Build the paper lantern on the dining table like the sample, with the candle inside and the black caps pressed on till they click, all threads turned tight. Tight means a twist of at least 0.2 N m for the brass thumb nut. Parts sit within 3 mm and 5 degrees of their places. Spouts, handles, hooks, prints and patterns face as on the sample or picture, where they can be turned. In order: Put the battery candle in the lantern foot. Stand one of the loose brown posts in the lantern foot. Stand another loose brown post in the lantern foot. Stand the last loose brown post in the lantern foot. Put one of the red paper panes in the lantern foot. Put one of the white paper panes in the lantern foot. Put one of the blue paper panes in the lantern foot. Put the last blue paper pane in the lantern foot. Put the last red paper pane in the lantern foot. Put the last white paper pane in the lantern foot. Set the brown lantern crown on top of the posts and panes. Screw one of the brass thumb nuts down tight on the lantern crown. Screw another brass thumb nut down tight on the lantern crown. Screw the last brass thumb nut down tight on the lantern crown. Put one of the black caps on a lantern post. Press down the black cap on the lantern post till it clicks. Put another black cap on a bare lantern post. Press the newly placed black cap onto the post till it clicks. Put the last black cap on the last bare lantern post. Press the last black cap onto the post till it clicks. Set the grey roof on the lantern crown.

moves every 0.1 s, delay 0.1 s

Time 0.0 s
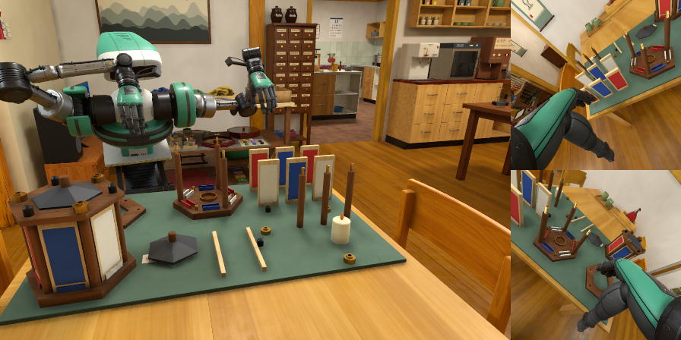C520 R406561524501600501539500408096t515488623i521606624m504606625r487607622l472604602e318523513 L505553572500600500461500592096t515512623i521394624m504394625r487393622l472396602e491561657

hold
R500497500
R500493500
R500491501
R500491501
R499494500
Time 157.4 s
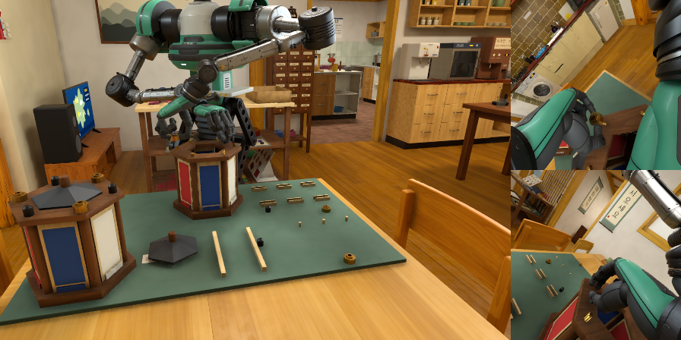C520 R479565503533588465560452436009t515538622i524562625m506562625r490540566l479539560e376536578 L443563489500600500600500497011t517472607i517436609m506455563r490457556l478458551e545486503

Rt501487503 L501502499
Rt501486503
Rt501485504
Rt500484504
Rt500483504
Rt500483503
Rt500482503
Rt500481503
Rt500480503 L501501499501500500500
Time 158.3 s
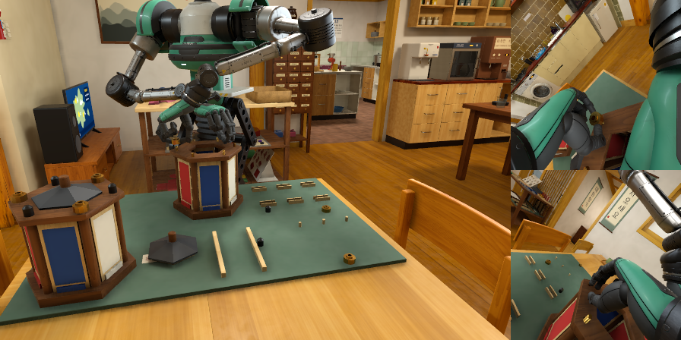C520 R479565502533587465560451436011t515536623i524562625m506562625r490540566l479539560e376536578 L444564488499600500600501496011t517472607i517436609m506455563r490457556l478458551e545487503

Rt500480503 L501503498
Rt500479503 L501504498501501500500
Rt500478503 L501504499501501500500e497498498
Rt500478503 L500504499501500500500
Rt500477503 L500505499
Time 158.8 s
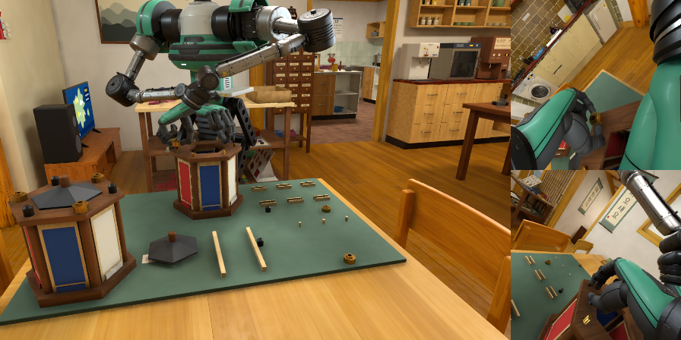C520 R480565502533587465560451436012t515535624i524562625m506562625r490540566l479539560e376536577 L444566488499600502600501495011t517472607i517436609m506455563r490457556l478458551e544487502

L501505500
Rt500476503 L501505500
L500504499
Rt500476503 L500504499
R500500500500500500500t499475503 L500500500
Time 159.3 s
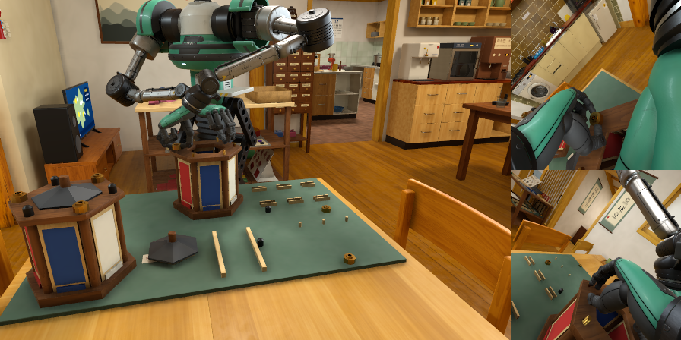C520 R480564502534587465560451436013t515534624i524562625m506562625r490540566l479539560e376536577 L444568488499600502600501496011t517472607i518436608m506455563r490457556l478458551e543487502

hold
R499503499
Rt500483500
Rt499485500
Rt499486500
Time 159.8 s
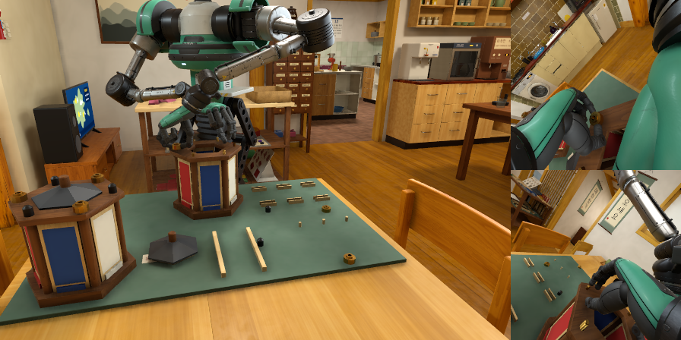C520 R480563502534587464560451437022t515525626i524562625m506562625r490540566l479539560e376536577 L444568488499600502600501496011t517472607i518436608m506455563r490457556l478458551e543487502

Rt499488500 L500500499500502500500t500492496i503512493
R498507500t499489501 L500500499500508500500t500491496i503513493
Rt499490501 L500500500500518500500
R499507500t498491501 L500500500500531499500
R499508500t498492501 L499500500500541500500
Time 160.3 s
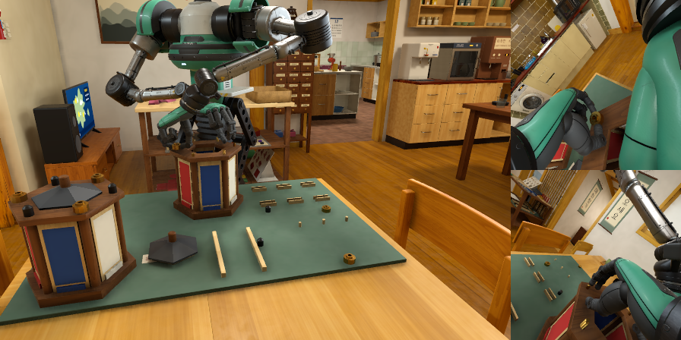C520 R480563502534587464560451437021t516526625i524562625m506562625r490540566l479539560e376536577 L444568488499600502597501477011t518472607i519436608m506455563r490457556l478458551e542488501

Rt498493501 L499500501501547500500
Rt499494501 L499500501501551500500e461507484
Rt499494501 L499500500500553500500
Rt499494501 L500500500500553500500
Rt499494501 L500500500500553500500e454502490
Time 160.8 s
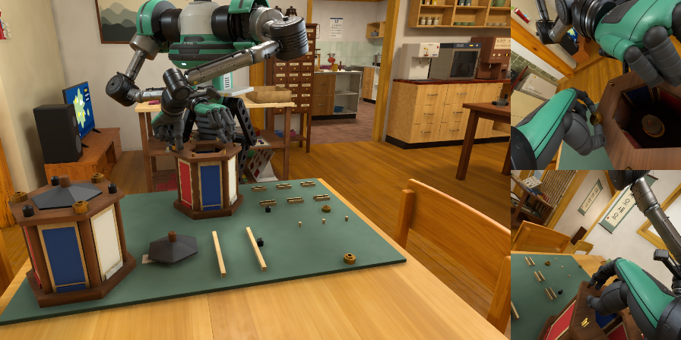C520 R480564502534587464560451437018t515529624i524562625m506562625r490540566l479539560e376536577 L443568488500600502544501410011t518472607i519436608m506455563r490457556l478458551e525492494

Rt499494502 L500500500500553500500
Rt499494502 L500500500499553500500e457497495
L500500500499553499500
Rt499494501 L500500499499553499500
Rt500494501 L500500499499553500500e474493500
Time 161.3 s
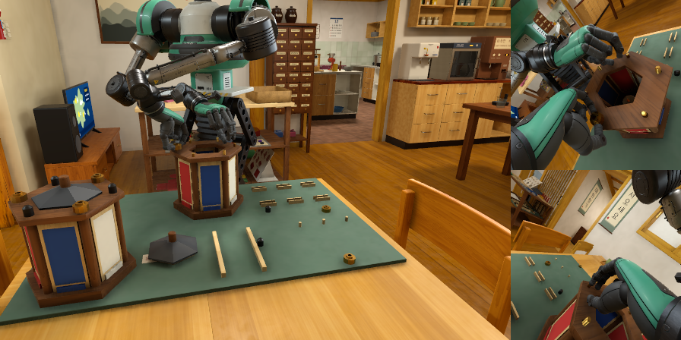C520 R480564502534587464560451437016t514531625i524562625m506562625r490540566l479539560e376536577 L444569489501600501451502413011t518472607i519436608m506455563r490457556l478458551e503493491

L500500499499553500500
Rt500494501 L500500498499552500500e484486499
Rt501494501 L500500498499536500500
L499499498499516500500
Rt501494501
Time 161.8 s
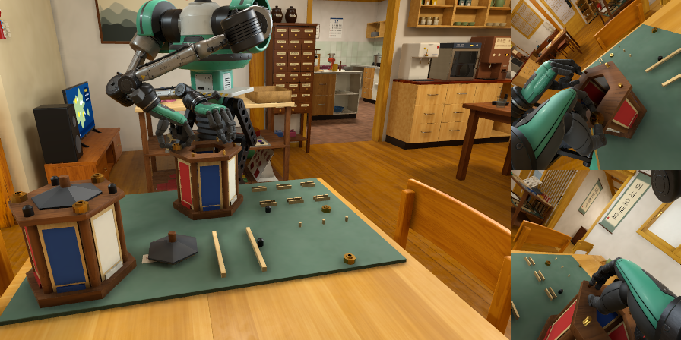C520 R480564502534587464560451437015t514532624i524562625m506562625r490540566l479539560e376536577 L445569489501600501403501474011t518472607i519436608m506455563r490457556l478458551e494488490

hold
Rt502494501 Lt500493497i501512494
L499500498499494501500t500497499i500505498
R499506499 L500501498498485502500t500501500i501500500
R500507500t502494501 L500501498498469502500i501499500
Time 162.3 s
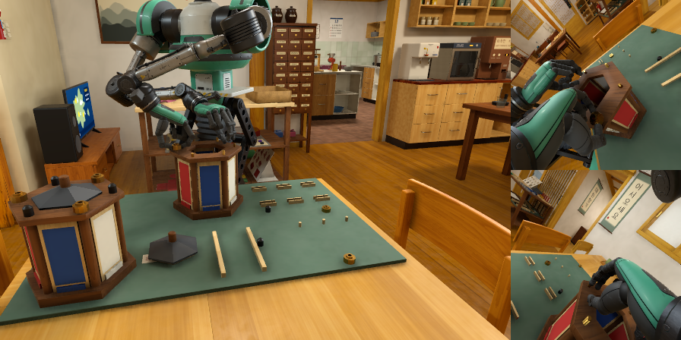C520 R480564502534587464560451437015t514532624i524562625m506562625r490540566l479539560e376536577 L445569489501600501405501470011t518472607i518436609m506455563r490457556l478458551e494488490

R500508500 L500501498499454501500t500502500i500498500
L500501497500446500500t500503500i499498500e518507500
Rt502493502 L500501497500444500500t500505501i499495500m500500501
L501500497500443500500t499505499i499495499m500501505r500501502l500501501
Rt502492502 L502500498500443501500t499502499i499497499m500500506r500502506l501502505e541504503
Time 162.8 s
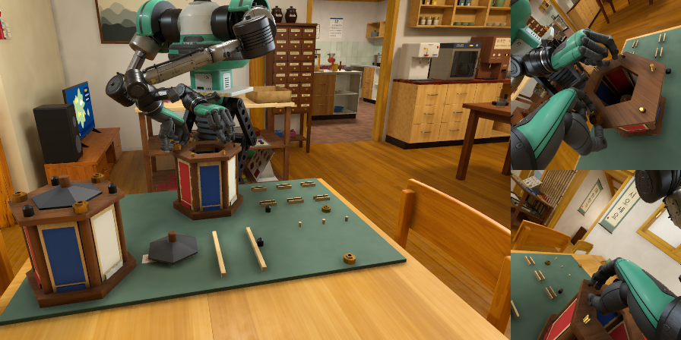C520 R479565502534587464560451437013t515533623i524562625m506562625r490540566l479539560e376536578 L444569488501600500462500408018t518477608i518431609m506455563r490457556l478458551e502492490

L502500498500443501500m500500506r500502505l500502504
L501500498499443501500t500499500m500500506r500502504l501502504
Rt502491503 L502501498499443501500t500499500i499500500m500501505r500502503l500501505e549496511
L502500498500444501500r500501503l501500504
Rt502490503 L502500499500445501500m500500502
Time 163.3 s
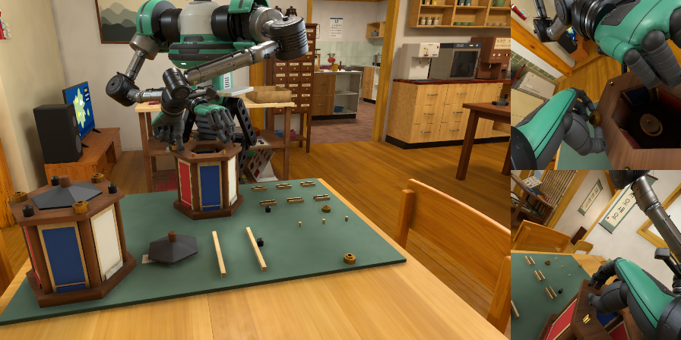C520 R480565502534587464560451437013t515534624i524562625m506562625r490540566l479539560e376536578 L444569488502600501561499420020t517477607i517429608m506456573r490461563l478461558e525493494

L502500499499445501500r500500502e540488517
Rt502489502 L502500500499451501500r500500502
L501499500499460501500
Rt502488502 L501500501500465501500r500499501
L501500501500472501500
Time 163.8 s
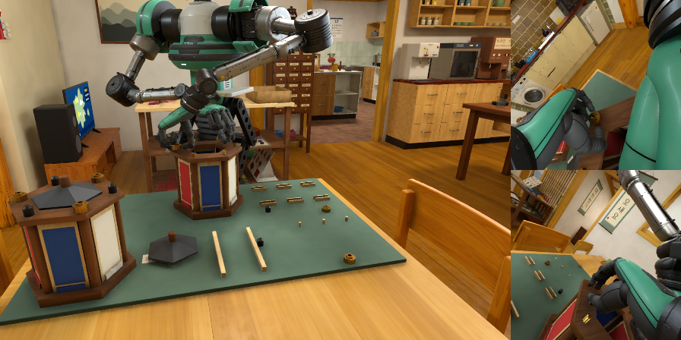C520 R480564502534587464560451437013t515534624i524562625m506562625r490540566l479539560e376536578 L445569488501600502600499495019t517477606i517429608m506456574r490461566l479461559e542488501

L500499500500485501500
Rt502487502
hold
hold
Rt501487502 L501500500500503500500t501495500i501505500
Rt501486502 L501500499499506500500
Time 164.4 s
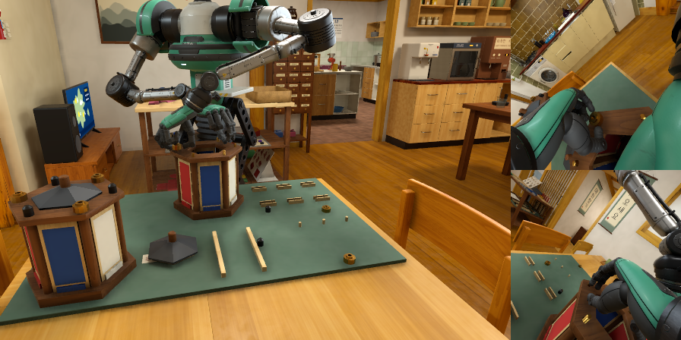C520 R480564502534587464560451437014t516533624i524562625m506562625r490540566l479539560e376536578 L444569488500600502599500514019t517477606i517429608m506456574r490460566l479461559e545487503

L500500499499509501500i501505500
L500500499500514501500t500498500i500505500
L500500499500523500500t499501499i500502499
L500501499500532499500t499497498i501506497m500500498r500500498l500500498
L500501500500538500500t500495497i502507496m500500497r500500497e483513492
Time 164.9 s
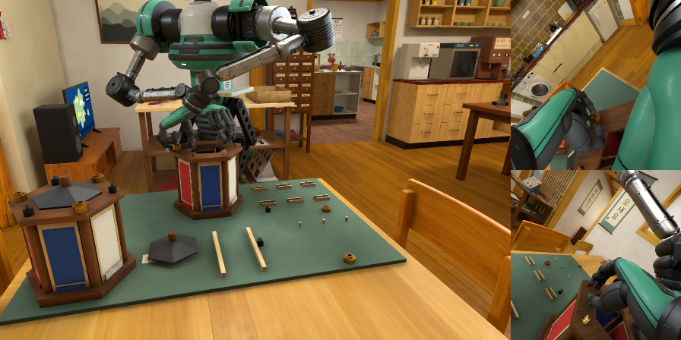C520 R480564502534587464560451437014t515533624i524562625m506562625r490540566l479539560e376536578 L444568488500600501600500491013t518473607i517434609m506456574r490460566l479461559e543487502

L500500501500545500500t500496498i501506497m500500497l501500497
Rt500486503 L500500501500552500500t500499499i500504498m500500497r500500497
L500500501501556500500t501498499i501505497m500500497r500500497l501499498
L500500501501556500500t500499500i501504499m500500497l500500498
Rt499486502 L501500501500556500500m500500497r500500497l500500498e452502487
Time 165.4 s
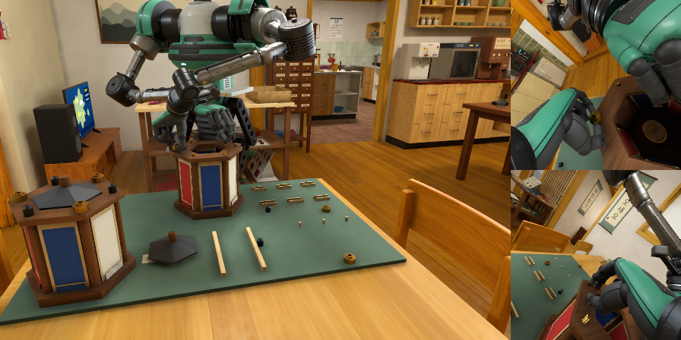C520 R480564502534587464560450437014t516533624i524562625m506562625r490540566l479539560e376536578 L444569488500600501559500420011t517472605i518435607m506456570r490460562l479460556e528494495

Rt499485502 L501500501500556500500m500500497l500500498
L501500501500556500500t500498499i501507498m500500497r500499497l500499498e455494493
L502500501500556500500t500497499m500500497l500499498
Rt499485502 L502500500499556499500m500500497r500499498e465492498
L502500499500556499500m500499498r500499499l500499499
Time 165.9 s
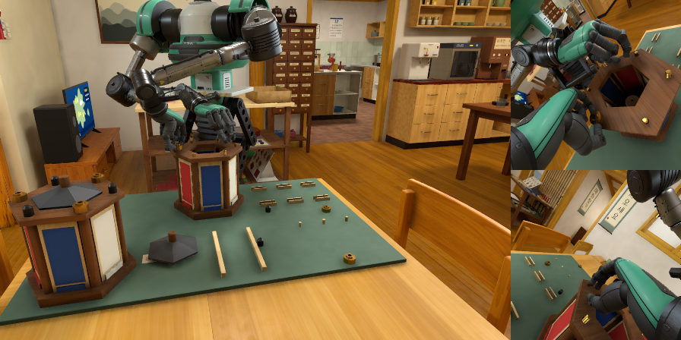C520 R480564502534587464560450437014t516533624i524562625m506562625r490540566l479539560e377536578 L444569488499600501462500408011t518471606i517435608m506456565r490459558l479460552e505493491

Rt498485502 L502500499500556500500r500499499l500499499e478490499
L501500499500552500500t500496499i501508497
Rt499484503 L500500499500533500500t500495498i502509496r499499499
L500500498500512500500t500494497i502510495
L499500498500502500500t500492497i502511495r499498499
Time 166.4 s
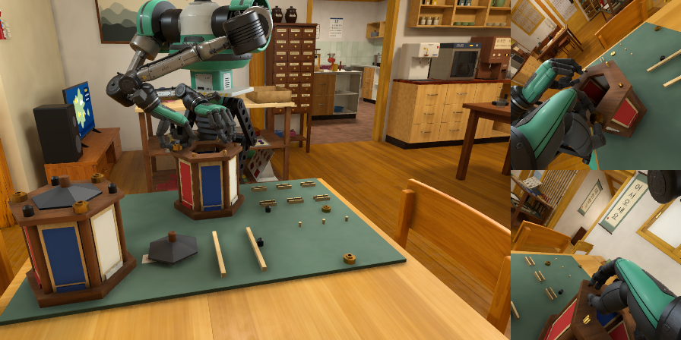C520 R480564502534587464560450437014t515533624i524562625m506562625r490540566l479539560e377536578 L445569489500600501404500472011t517471606i517435608m506455563r490458556l478458551e495489490

Li502512494
L499500498500498501500t501493497i502510496r500499500
L500500498500491501500t500498499i500503499r500501500
Rt500484502 L501500498500480501500t500501500i500499500
L501500497500464501500t500502500e510505500
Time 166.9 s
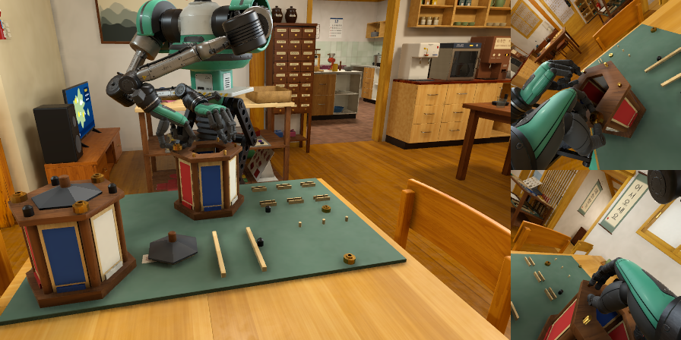C520 R480564502534587464560450437014t515532624i524562625m506562625r490540566l479539560e377536578 L445569489500600501405501470011t517471606i517435609m506455563r490457556l478458551e495489490

L500501497500450501500t501503500i500498500
L500500498500443501500t501503500i500498500
L501501499500442501500t500504500i499495499m500500502r500501502l500501501e532507501
L500500498500442501500i500496499m500501505r500503503
L500500498501442501500i500498499m500500506r500501506l501502505e542501504
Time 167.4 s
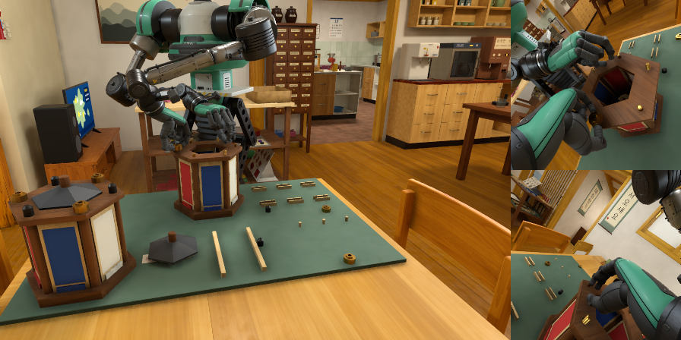C520 R480564502534587464560450437015t515532624i524562625m506562625r490540566l479539560e377536578 L445569488500600499458500409017t517475606i517431608m506455563r490458556l478459551e504493491

L500500498501441501500m500500506l501501504
L500500498500441501500m500500506r500500503
L501499498500441501500m500501505r500500502l500500502e551495514
L501499499500442501500r500500502
L501499499500445502500r500500502l500500502
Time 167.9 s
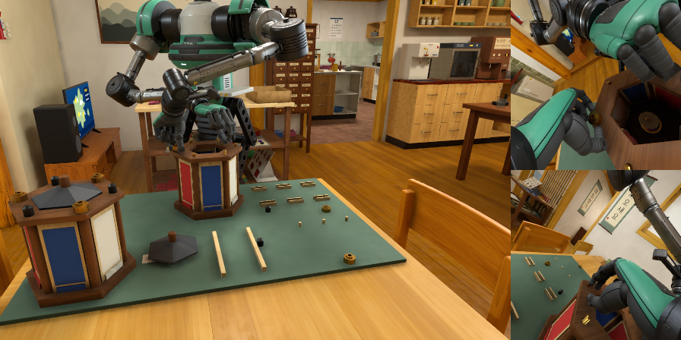C520 R480564502534587464560450437015t515532624i524562625m506562625r490540566l479539560e376536578 L445569487501600499557499418019t517477606i517429608m506456573r490460563l478460556e527493495

L502499499500448502500r500500502e536489517
L501499499500453501500r500500502l500500502
Rt499484501 L500499500500459501500
L500499501500463502500l501500501
L500498500500472502500e512504509
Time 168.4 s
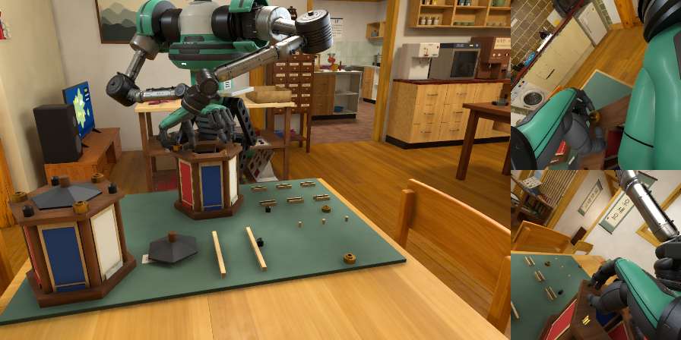C520 R480564502534587464560450437015t515532624i524562625m506562625r490540566l479539560e377536578 L445569487502600500600498492019t517477606i517429608m506457574r490460566l478460559e543488502

L500499499500486501500
hold
Rt499485503 L500500499500499500500
hold
hold
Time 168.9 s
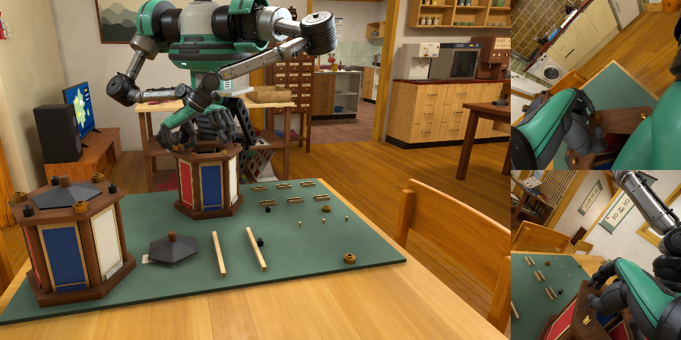C520 R480564502534587464560450437015t515531623i524562625m506562625r490540566l479539560e377536578 L445569487500600501598500518019t517477606i517429608m506457574r490460566l479460559e546489504

Rt499486503
L500500499500501500500t500495500i500505500
L500500499500503500500
L500500499500507501500t501496500i501505500
L500500500500511501500t501498500i501505500
L500500500500518500500i500501500
